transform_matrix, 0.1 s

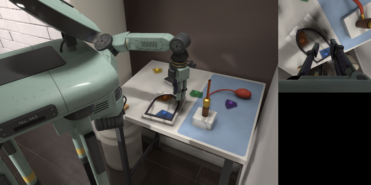R 570 -20 113, 0 0 -100, -14 -99 0, 34. Base. Camera 11 -615 698, 42 70 -58, 83 -55 -7
matrix: 0.990 -0.140 -0.005 0.570 -0.140 -0.990 -0.001 -0.020 -0.005 0.002 -1.000 0.113; gripper: 0.034
base: 0.000 0.000 0.000

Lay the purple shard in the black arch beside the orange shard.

matrix: 0.991 -0.131 0.007 0.638 -0.131 -0.991 0.002 -0.033 0.007 -0.003 -1.000 0.118
